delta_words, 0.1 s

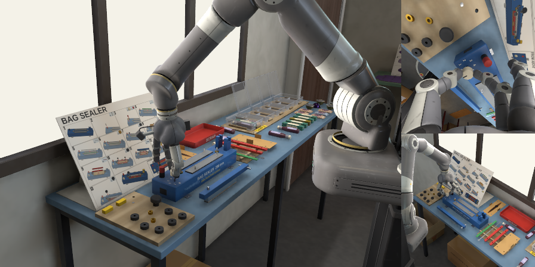R -72 504 1075, 9 99 9, -36 -5 93, 21, tips 0 -24 175, 30 95 176, 0 21 177, -30 95 176. Base. Camera 595, 1 34 94, 100 -3 0

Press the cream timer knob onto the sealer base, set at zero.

R down 9 tipaway 0 close 15t500512496i500500500m500481493r500500500 B500500500
